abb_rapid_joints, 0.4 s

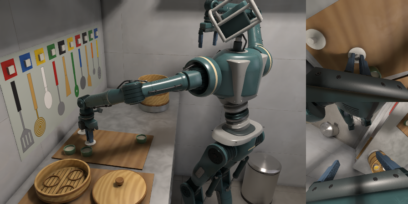R joints 146 30 -95 107 -37 98 -101, 277 -79 451, 0 0 -100, 0 100 0, 110. L joints 72 80 -95 64 -83 69 -102, 375 638 34, -1 0 -100, -99 -11 1, 14. Torso joints 448. Base. Camera -636 999 711, 73 -55 -41, -60 -80 1
T_ROB_R: MoveAbsJ [145.9,29.9,-95.2,107.0,-36.8,97.7,-101.3], vmax, fine, tool0;
T_ROB_R: g_MoveTo 110.0;
T_ROB_L: MoveAbsJ [72.3,80.4,-95.3,63.6,-82.6,68.9,-101.8], vmax, fine, tool0;
T_ROB_L: g_MoveTo 14.5;
Set_torso [447.8];
Set_base [0.0,0.0,0.0];

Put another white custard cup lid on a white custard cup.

T_ROB_R: MoveAbsJ [145.9,29.9,-95.2,107.1,-36.8,97.6,-101.3], vmax, fine, tool0;
T_ROB_L: MoveAbsJ [73.4,81.1,-94.7,64.8,-83.5,70.3,-101.0], vmax, fine, tool0;
T_ROB_L: g_MoveTo 9.2;
Set_base [0.0,0.1,0.0];
